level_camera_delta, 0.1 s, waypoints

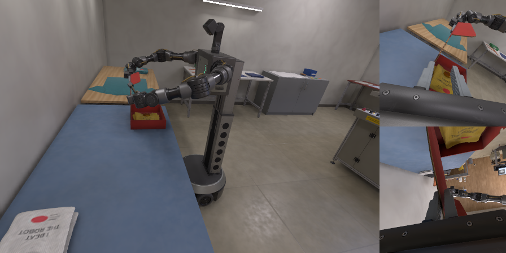R -426 458 1547, 24 35 -91, 96 5 27, 8. L -292 424 1137, -39 24 89, 86 -24 44, 34. Base. Camera 714, 6 46 88, 99 -12 0

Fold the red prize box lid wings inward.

R500500502500500500501 L488506494486514518493 B500500500
